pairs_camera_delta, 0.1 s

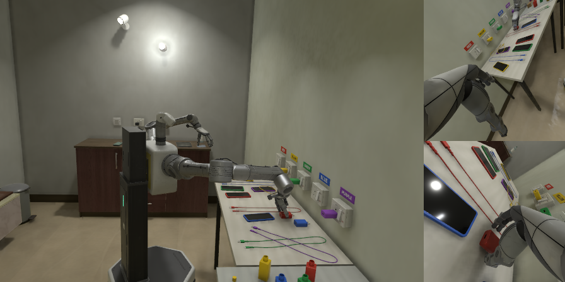R 386 385 1545, 30 93 22, -10 -20 97, 65, tips 12 10 133, 25 92 135, 7 92 135, -11 44 71. L -66 33 2336, 3 99 15, -85 -5 53, 104, tips 9 10 133, 25 -112 135, 6 -113 135, -11 -113 131. Base. Camera 690, 4 -98 -19

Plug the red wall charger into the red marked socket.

R: position x=+4 y=+11 z=+2 rotation rx=-0.1 ry=+0.1 rz=-0.3 grip=+1 thumb thumb_x=+0 thumb_y=+0 thumb_z=+0 index index_x=+0 index_y=+0 index_z=+0 middle middle_x=+0 middle_y=+0 middle_z=+0 ring ring_x=+0 ring_y=+0 ring_z=+0 | L: position x=+0 y=+0 z=+0 | base forward=+0 left=+0 turn_left=+0.0
